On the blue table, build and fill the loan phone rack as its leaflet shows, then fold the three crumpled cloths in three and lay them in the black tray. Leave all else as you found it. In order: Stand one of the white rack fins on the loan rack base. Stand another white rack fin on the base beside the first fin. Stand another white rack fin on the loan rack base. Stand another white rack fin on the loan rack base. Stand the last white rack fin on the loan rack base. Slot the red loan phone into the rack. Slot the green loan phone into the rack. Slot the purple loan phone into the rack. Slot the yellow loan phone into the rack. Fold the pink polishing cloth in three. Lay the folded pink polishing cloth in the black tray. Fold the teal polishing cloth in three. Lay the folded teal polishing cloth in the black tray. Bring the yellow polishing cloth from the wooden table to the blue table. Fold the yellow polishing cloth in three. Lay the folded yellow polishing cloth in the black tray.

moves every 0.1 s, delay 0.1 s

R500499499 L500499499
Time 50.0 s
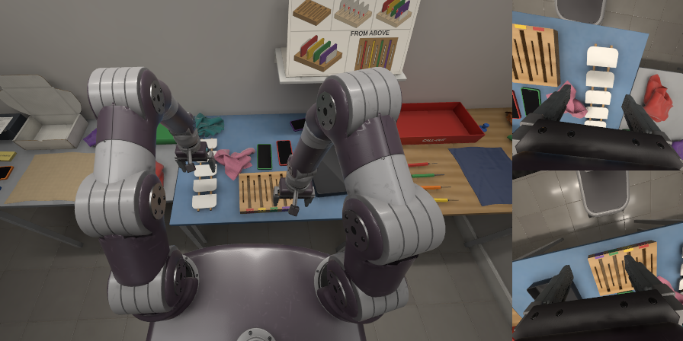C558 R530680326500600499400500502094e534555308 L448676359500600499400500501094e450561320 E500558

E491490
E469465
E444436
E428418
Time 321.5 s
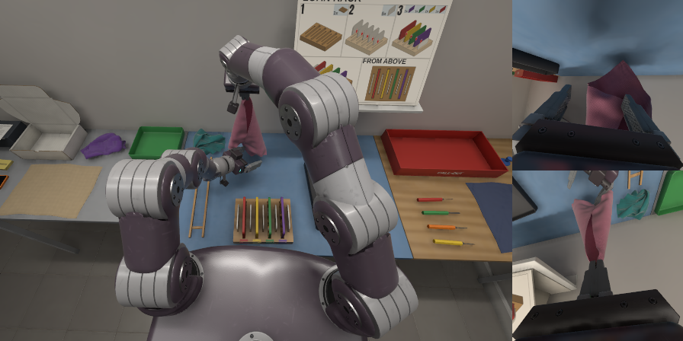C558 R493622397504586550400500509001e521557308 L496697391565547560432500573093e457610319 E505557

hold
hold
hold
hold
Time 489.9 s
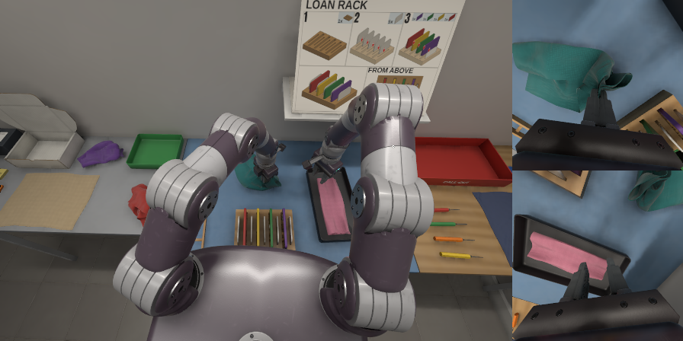C558 R561687358500600500443500582034e556570322 L510707366501600503557502418004e488592327 E505557

L509518491498500500500
L508515493
L507513495
L505512495500500500500
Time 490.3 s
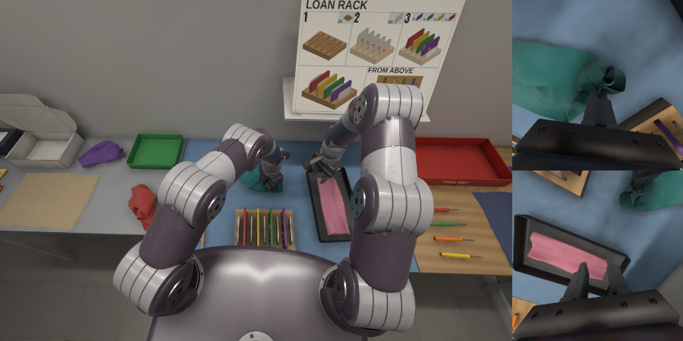C558 R561687358500600500443500582034e556570322 L514714363500600501557501418004e492600326 E505557

L503510496
L501506497
hold
L498501498499500500500
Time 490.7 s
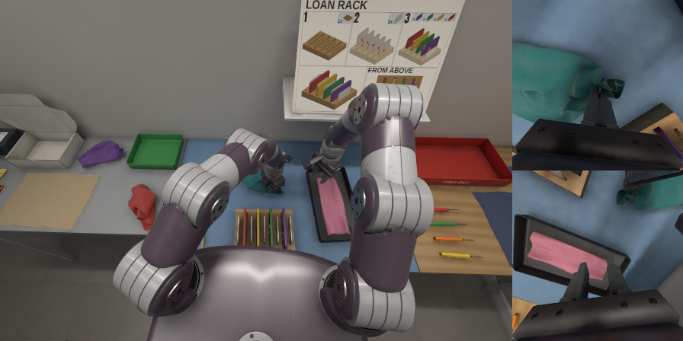C558 R561687358500600500443500582034e556570322 L516718362500600501557501418004e494603326 E505557

hold
hold
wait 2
R499498499
R498498499
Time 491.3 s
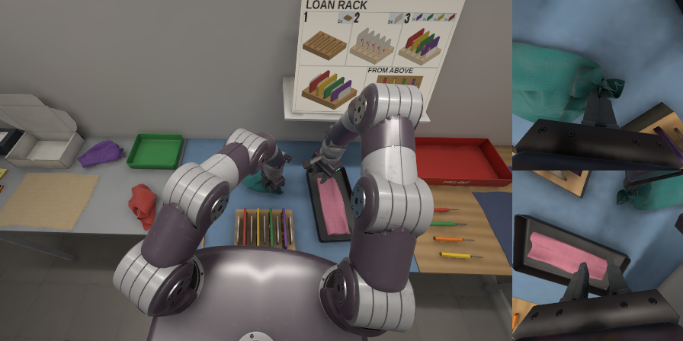C558 R561687358500600500443500582034e556570322 L516718362500600501557501418004e494604326 E505557

hold
hold
hold
L499499499500500500515
L499498499
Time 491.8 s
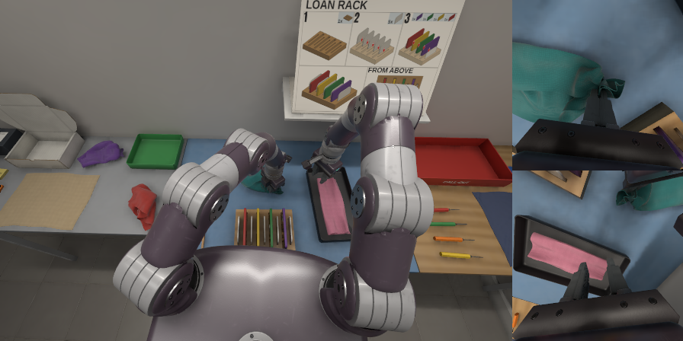C558 R560687358500600500443500582034e556570322 L516718362500600501557501418004e494604326 E505557

L499497499
L499495499
hold
hold
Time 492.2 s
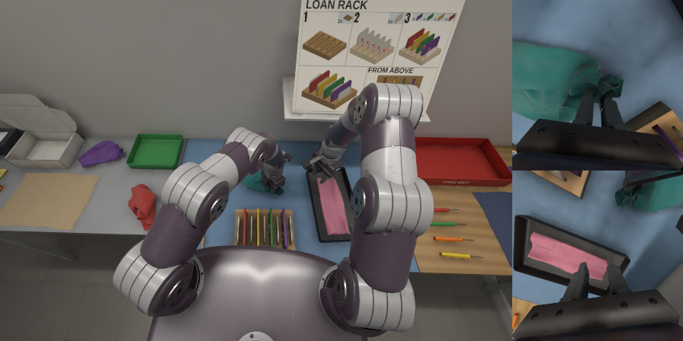C558 R560687358500600500443500582034e556570322 L516717361500600501557501418019e494602326 E505557

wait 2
L499499499
hold
L498499499
hold
L498499499
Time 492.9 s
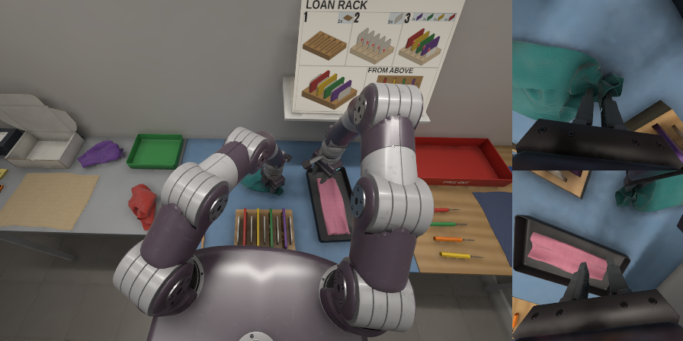C558 R560687358500600500443500582034e556570322 L515717361500600500557501418019e494602326 E505557

hold
hold
hold
L500496499
L500494499
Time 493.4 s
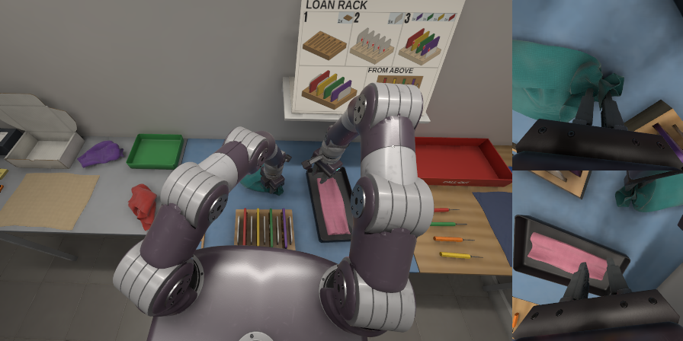C558 R560687358500600500443500582034e556570322 L515716361500600500557501418019e493602326 E505557

L499495499
hold
hold
hold
L500496500
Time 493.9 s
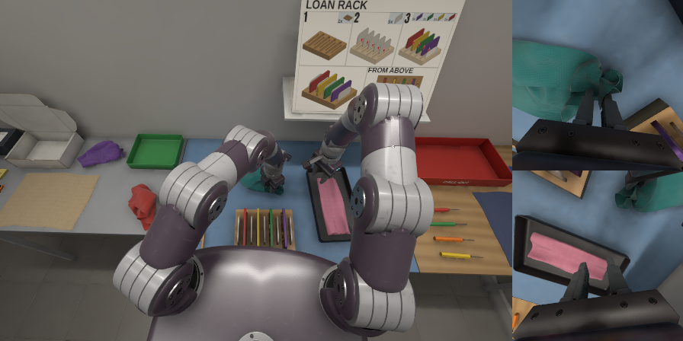C558 R560687358500600500443500582034e556570322 L515715361500600500557501418019e493601326 E505557

L500493499
L499494499
hold
hold
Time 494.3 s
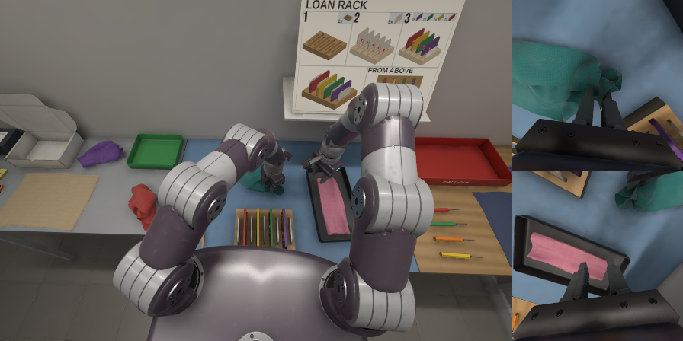C558 R560687358500600500443500582034e556570322 L515713361500600500557501418019e493599326 E505557

hold
L500499499500500500506
L501498496
L503497494
L502498495
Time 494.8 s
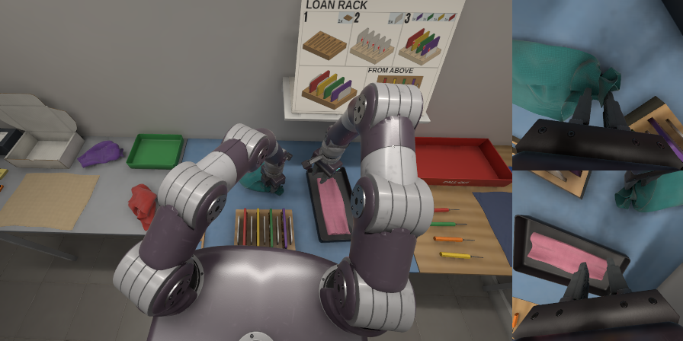C558 R560687358500600500443500582034e556570322 L516713360499600500557501418025e493599325 E505557

hold
hold
hold
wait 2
L500499499500500500488
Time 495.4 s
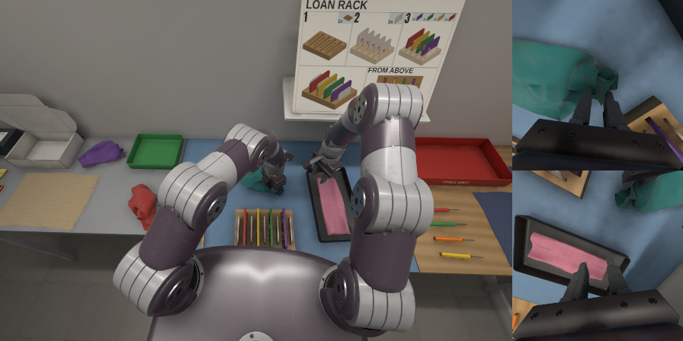C558 R560687358500600500443500582034e556570322 L516713360500600500557501418025e494598325 E505557

L501500498500500500476
hold
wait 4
L499499499
L498498500
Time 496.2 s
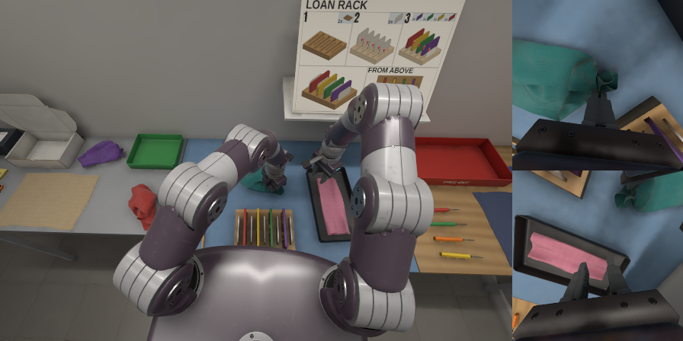C558 R560687358500600500443500582034e556570322 L517713360499600500557501418003e494599325 E505557

L495497502500502500500
L491496504500503500500
L488494506500504500500
L485493507500505500500
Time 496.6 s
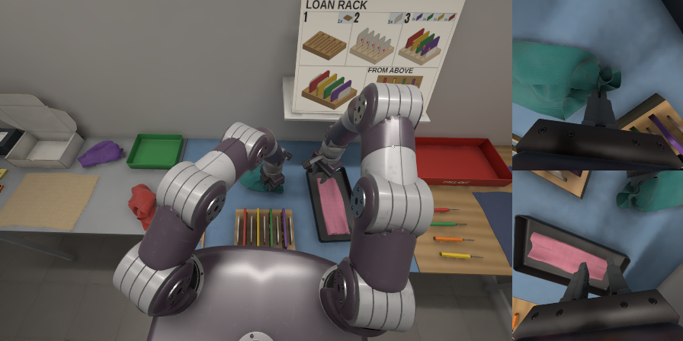C558 R560687358500600500443500582034e556570322 L514712361500600500555500416003e493598325 E505557

L484492508500506500500
L485493508500506500500
L488494506500505500500
L491496504500503501500
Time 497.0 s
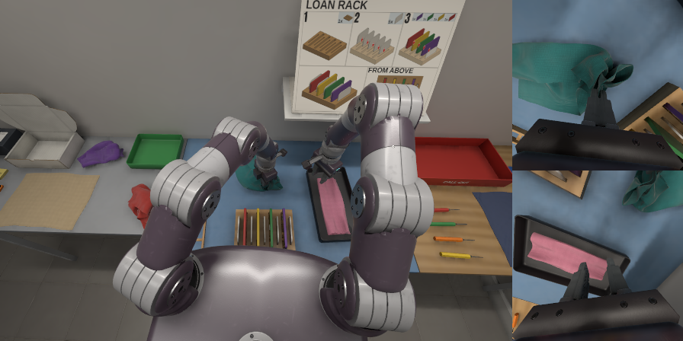C558 R560687358500600500443500582034e556570322 L508709365500600500547500412003e489595327 E505557

hold
L499498500
hold
hold
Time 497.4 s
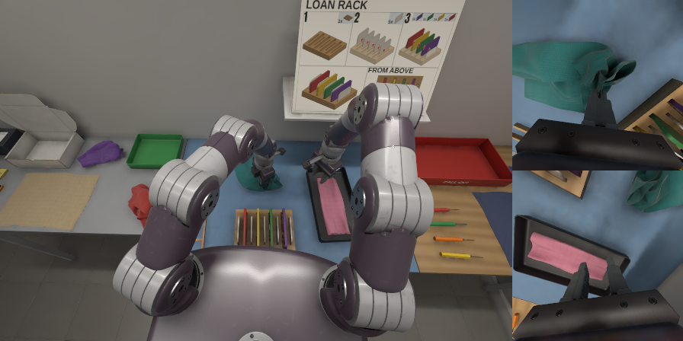C558 R560687358500600500443500582034e556570322 L507708366499600500546500411003e487595328 E505557

L496498500500502499500
L491495501500504499500
L487493502500506500500
L484492502500507501500
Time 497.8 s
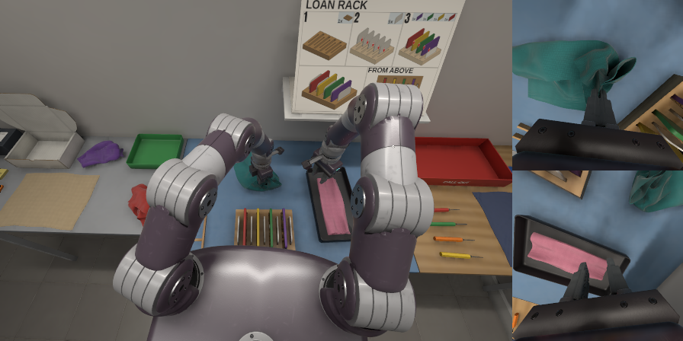C558 R560687358500600500443500582034e556570322 L504707367500600500542500409003e486594328 E505557

L483491503500508501500
L483490503500508500500
L483491502500508500500
L483491503500508500500
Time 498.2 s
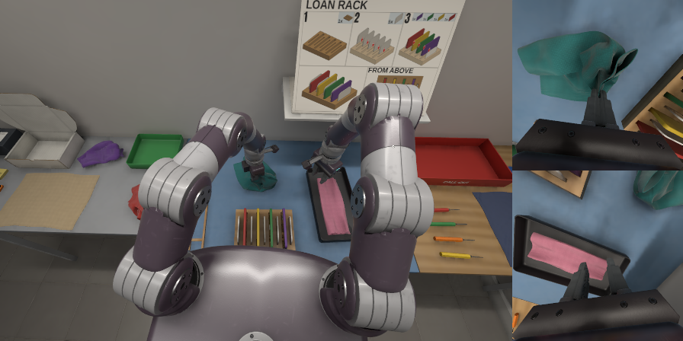C558 R560687358500600500443500582034e556570322 L497703368500600500531500405003e482590329 E505557

L486493503500506500500
L490494502500504500500
L494497500
L498498499
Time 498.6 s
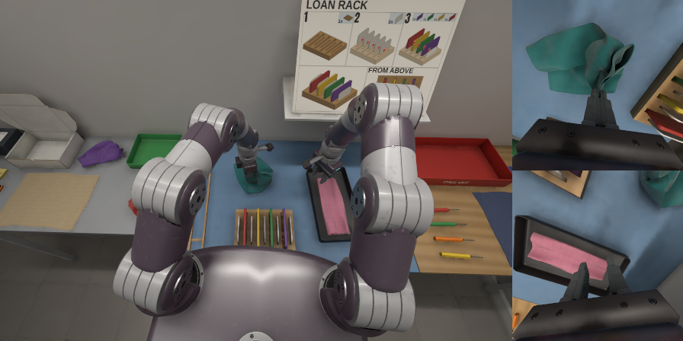C558 R560687358500600500443500582034e556570322 L492701370500600500523500403003e478587329 E505557

hold
L500499499
hold
hold
L501503499
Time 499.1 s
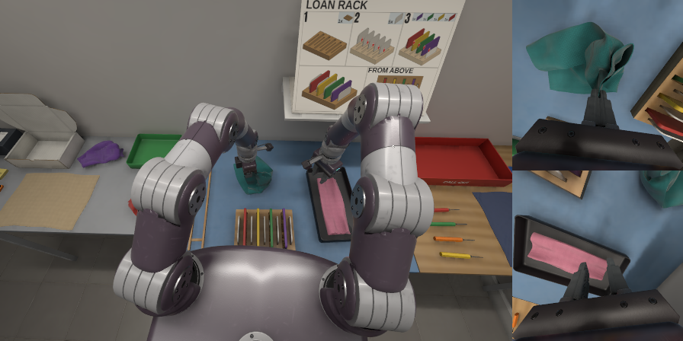C558 R560687358500600500443500582034e556570322 L492701370500600500523500403003e478587329 E505557

L502508499
L502510499
L501509499500501500527
hold
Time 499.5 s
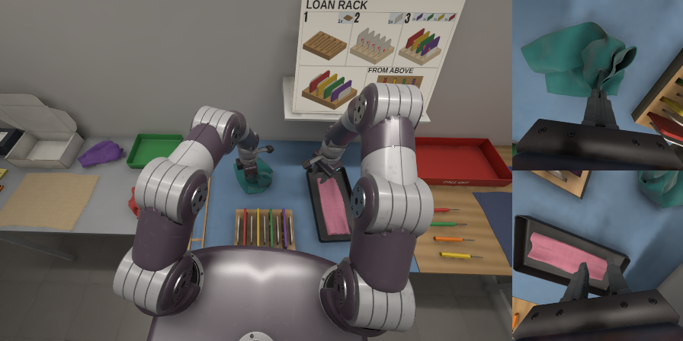C558 R560687358500600500443500582034e556570322 L493704369500600500523500403003e478590330 E505557

L500501499
L500499499
hold
hold
hold
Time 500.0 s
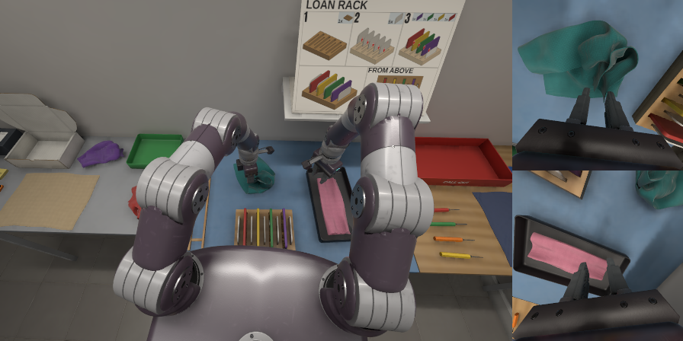C558 R560687358500600500443500582034e556570322 L493705370500600500522500403030e479591330 E505557

hold
L503494500501500500496
L506490502501500500492
L508492507
L508496511
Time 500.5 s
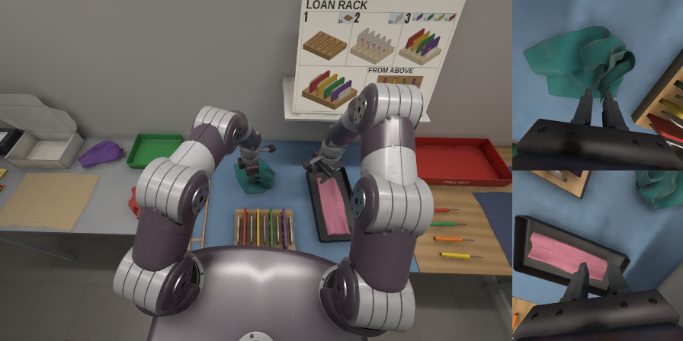C558 R560687358500600500443500582034e556570322 L495703371500600501522501403022e479590330 E505557

L505498508
hold
hold
hold
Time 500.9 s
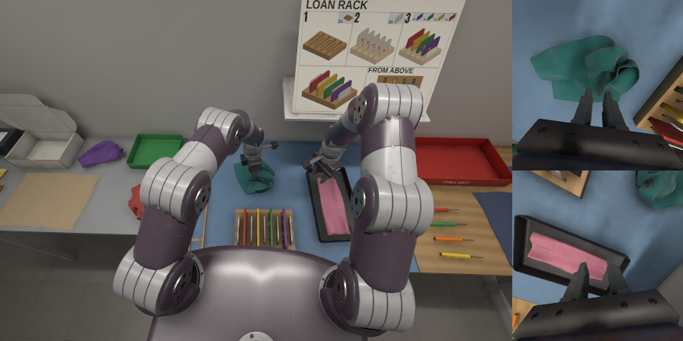C558 R560687358500600500443500582034e556570322 L497703373500600500522500403022e480591330 E505557

hold
L499502499500502500500
L498506498500505500497
L497511497500508500500
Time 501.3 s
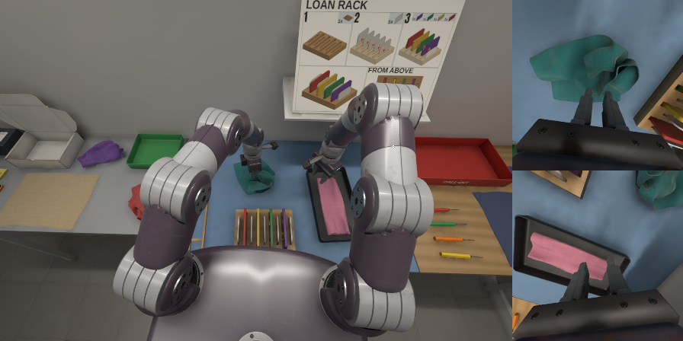C558 R560687358500600500443500582034e556570322 L497703373500600500520500402022e480592331 E505557

L497513496500510500500
L497514496500508500500
L498513497500504500500
L499513498500502500500
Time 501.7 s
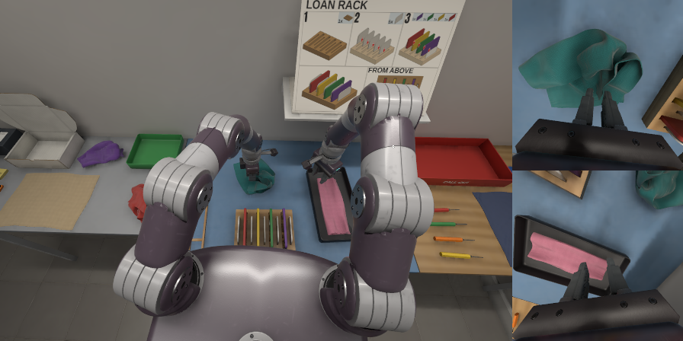C558 R560687358500600500443500582034e556570322 L495709372499600500508500400019e480596332 E505557

L500512499
L500511499
L499507499
L499503500
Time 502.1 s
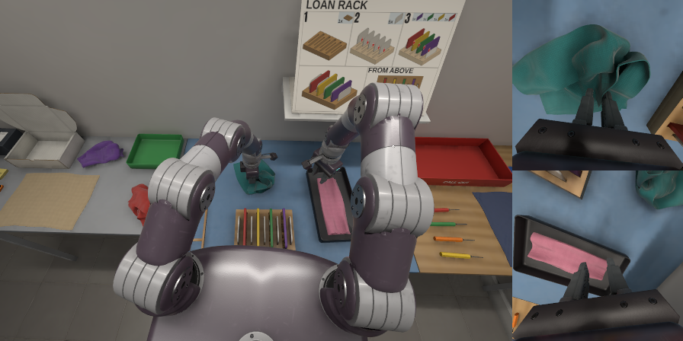C558 R560687358500600500443500582034e556570322 L495715372499600500507500400019e481601332 E505557

hold
hold
hold
L500499496500500500481
L500499494
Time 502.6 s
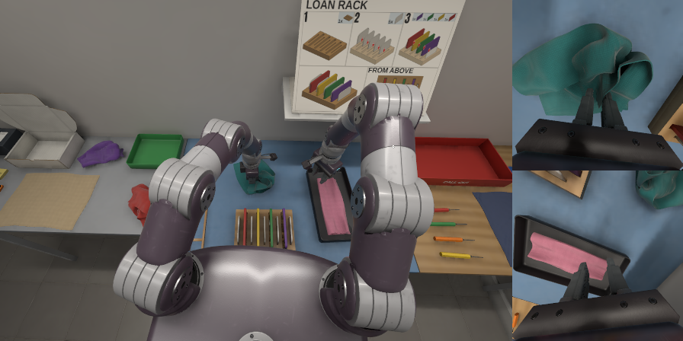C558 R560687358500600500443500582034e556570322 L495715372499600500507500400019e481602333 E505557

hold
hold
L500499499
hold
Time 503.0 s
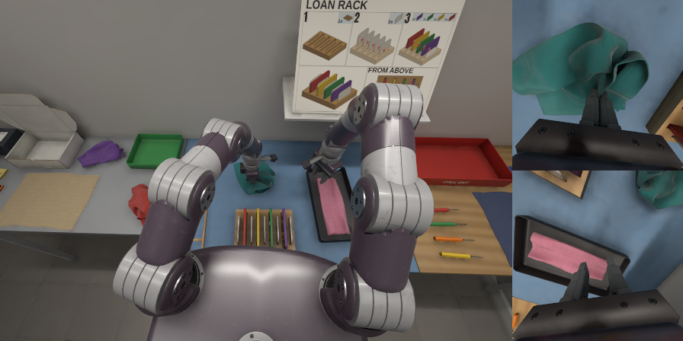C558 R560687358500600500443500582034e556570322 L495715371499600500507500400002e481601332 E505557

hold
hold
L497494501
L494489503
L492485505
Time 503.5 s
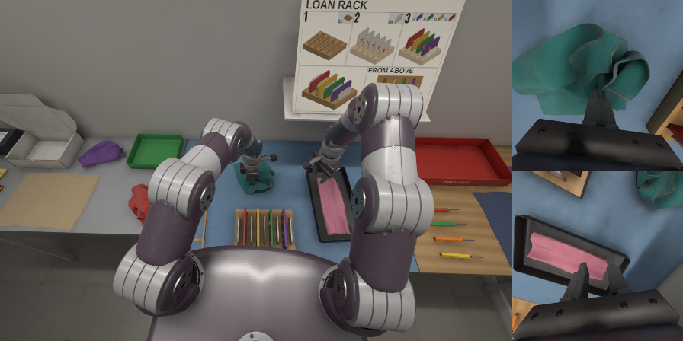C558 R560687358500600500443500582034e556570322 L495715371499600500507500400002e481600332 E505557

L491483506
L490481507
L489481507
L485483508501499500500
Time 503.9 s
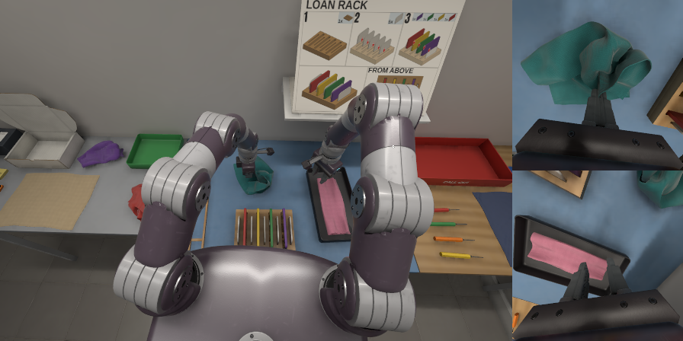C558 R560687358500600500443500582034e556570322 L492708374500600500507500400002e478595333 E505557

L481486509502498500500
L479488509
L478488509502499500500
L478488509502499500500
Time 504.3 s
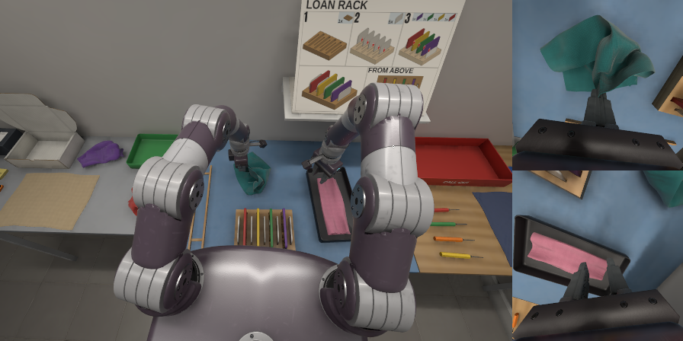C558 R560687358500600500443500582034e556570322 L484701379500600502509502400002e472590333 E505557

L478488509502498500500
L478487510502498500500
L479488509502498500500
L482490508502499500500
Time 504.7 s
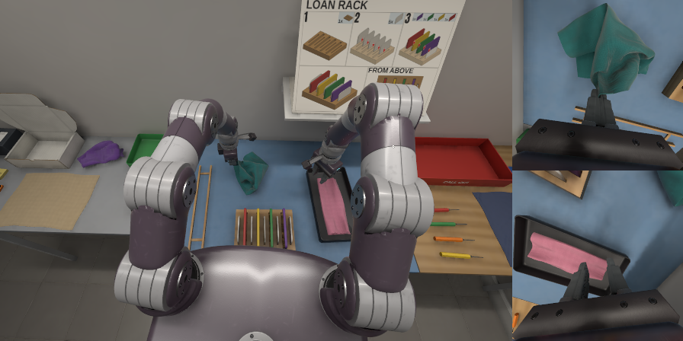C558 R560687358500600500443500582034e556570322 L475696383500600505511505401002e466587333 E505557

L486492506502499500500
L492495503
hold
hold
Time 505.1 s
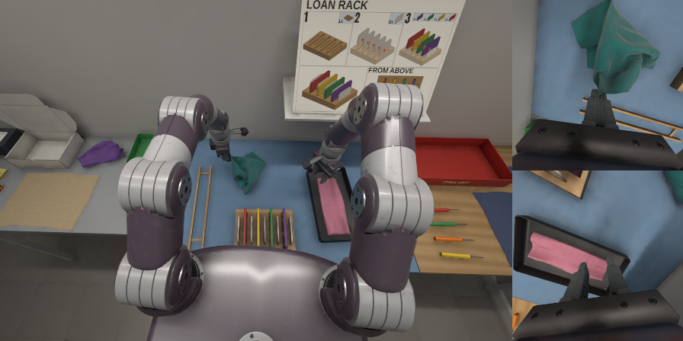C558 R561687358500600500443500582034e556570322 L469693386501600507512507401002e463585333 E505557

hold
hold
hold
L501499498
hold
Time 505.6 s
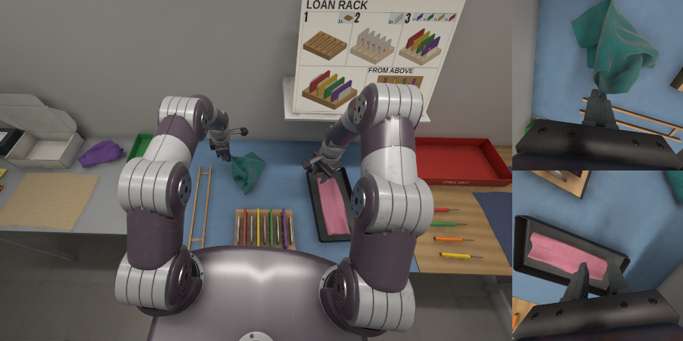C558 R560687358500600500443500582034e556570322 L469693386501600507512507401002e463585333 E505557

hold
hold
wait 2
R501499499500499499496 L501498499500501500500
R504499499500491499500 L506494499501507501500
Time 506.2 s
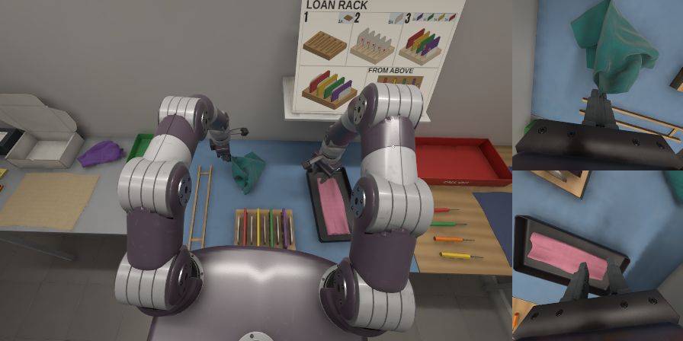C558 R561687358500600500442500582034e556570322 L469693386501600507512507401002e463585333 E505557

R507499498500483500500 L511489498502514501500
R510499497500479500500 L514486497502517501500
R510499497500477500500 L516485497502519501500
R510499497500476500500 L516486497502520501500
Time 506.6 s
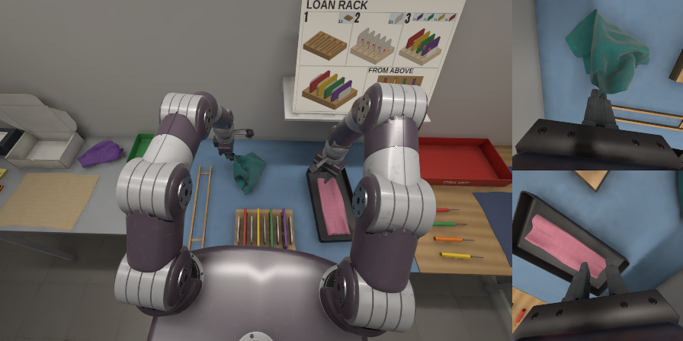C558 R564687357500600500423500564030e558570322 L474689385501600509491509401002e465582332 E505557

R510499497500475499500 L517488496502521501500
R511499497500475499500 L518488497502523502500
R511499497500474500500 L518489496502524502500
R510499498500474500500 L519490495502524502500
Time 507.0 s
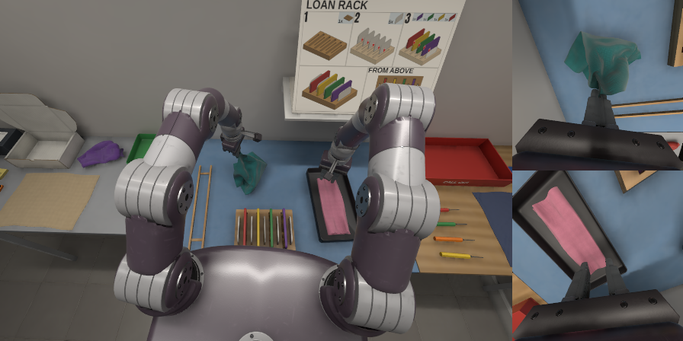C558 R569687356500600500405500531030e561570321 L482684384502599512458512410002e469577329 E505557

R509499498500474499500 L520492495502525502500
R509500497500474499500 L521495496501526502500
R508499497500474500500 L521498495501527503500
R508499498500474500500 L522500494501528503500
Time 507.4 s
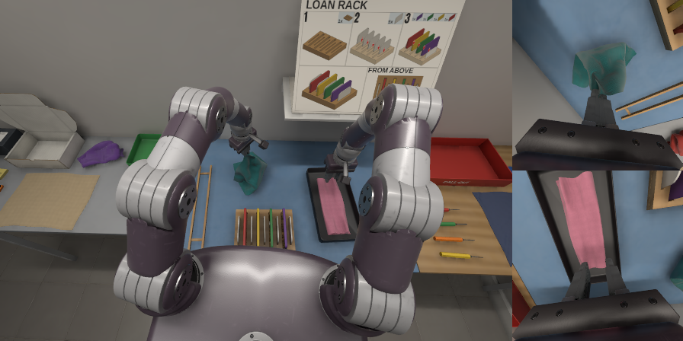C558 R573687356500600500400500491030e563570321 L491681383503599513427512433002e473575327 E505557

R507499498500475500500 L523501492501529503500
R505500498500475499500 L524502490501530503500
R505499498500476499500 L524504488501531503500
R504499498500477500500 L524506487501532503500
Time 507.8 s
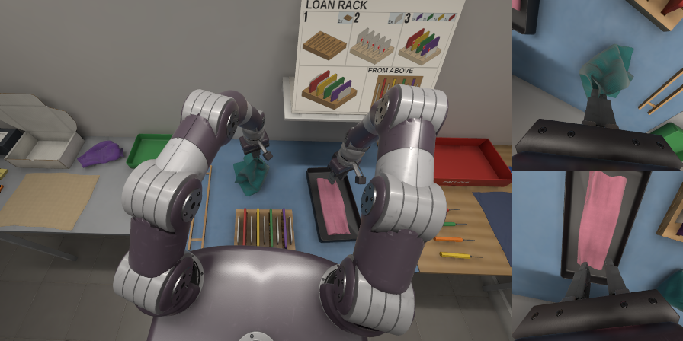C558 R576687355500600500411500454030e565570320 L501682379504599513404508472002e478576325 E505557

R502499499500477500500 L524507487500532504500
R501500499500478499500 L524507487500532504500
R501500499500479499500 L523508487501532503500
R501500499500479500500 L522509487501532503500
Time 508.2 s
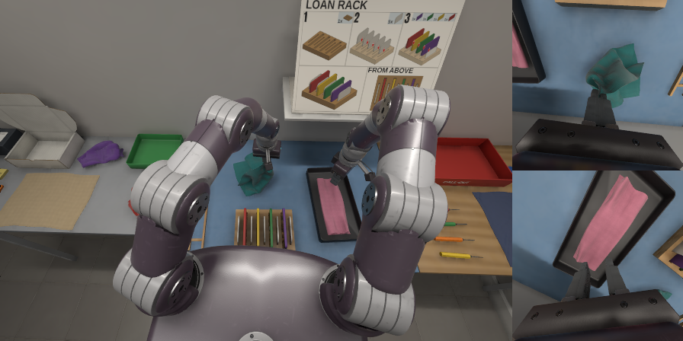C558 R577687355501600500432500427030e566570320 L512686374505599512402502520002e485578323 E505557

R501500499500480500500 L520510487501531503500
R500501499500482500500 L520511488500531503500
R500501499500483500500 L519513489499531503500
R500501500500483500500 L518516489499531503500
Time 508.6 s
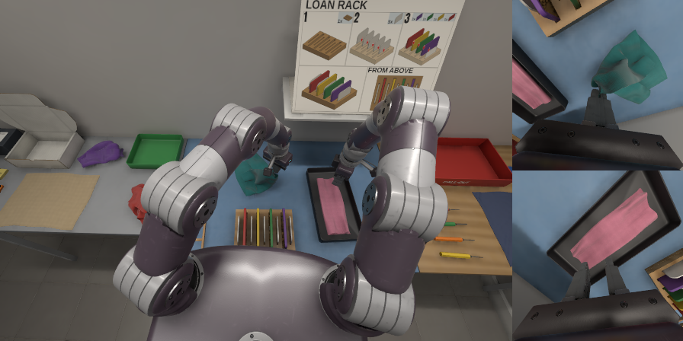C558 R577688355500600500457500410030e567571320 L521691369505599510423498564002e491582322 E505557

R500501500500484500500 L517518489499530503500
R499501500500486499500 L516518490498528504500
R499501500500487499500 L514518491498526503500
R499501500500488500500 L511517492499523502500
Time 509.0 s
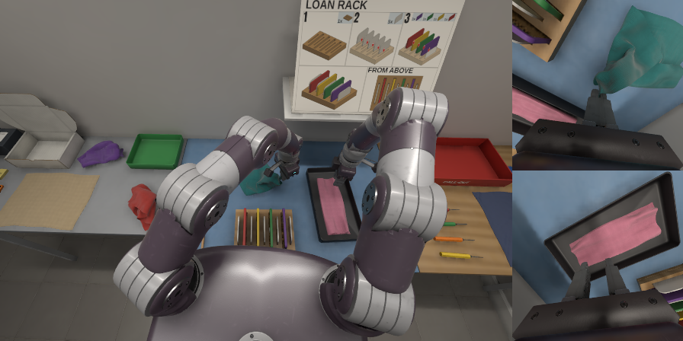C558 R578689355501600500479500402030e567572321 L529699364502600505458497591002e497590322 E505557

R499501499500490500500 L509515493499521502500
R499500499501494500500 L507513494499518501500
R499499499 L507512496499515501500
L505512496499513501500
